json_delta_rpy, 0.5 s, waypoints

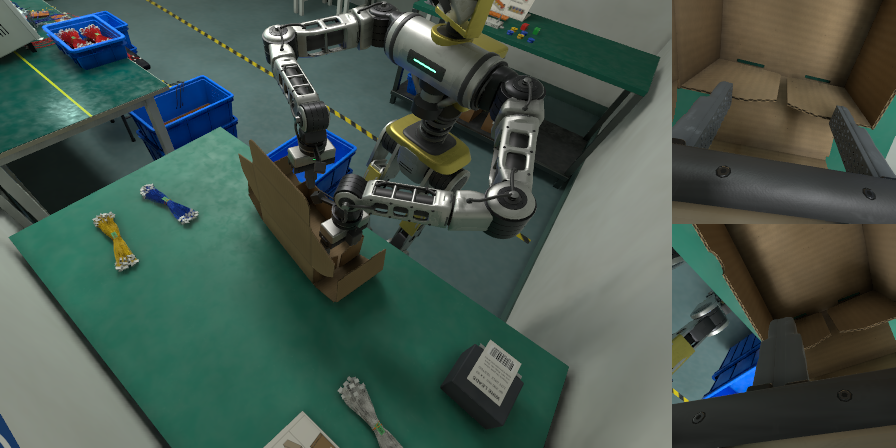R 426 -35 150, 1 0 -100, 98 -19 1, 0. L 470 154 101, 1 -1 -100, -100 0 -1, 85. Base. Camera 806 457 787, -44 -43 -79, -78 62 9

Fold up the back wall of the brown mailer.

{"right": {"position": {"x": 18.3, "y": -109.2, "z": 39.2}, "rotation": {"roll": 6.4, "pitch": 3.9, "yaw": -33.2}, "grip": 0.68}, "left": {"position": {"x": 0.1, "y": -0.1, "z": -6.0}, "rotation": {"roll": 0.3, "pitch": 0.4, "yaw": 0.0}}, "base": {"forward": -0.1, "left": -0.1, "turn_left": 0.0}}
